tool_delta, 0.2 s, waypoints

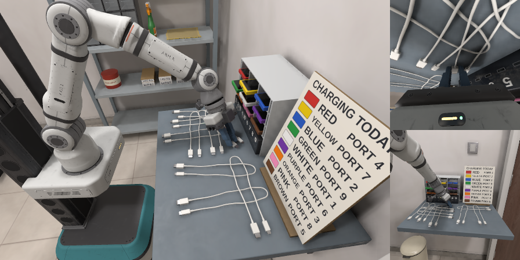R 100 493 497, 38 86 -34, 66 0 75, 18. Camera 508, -3 66 75, 100 5 0

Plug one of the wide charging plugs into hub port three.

R501501502500500500482
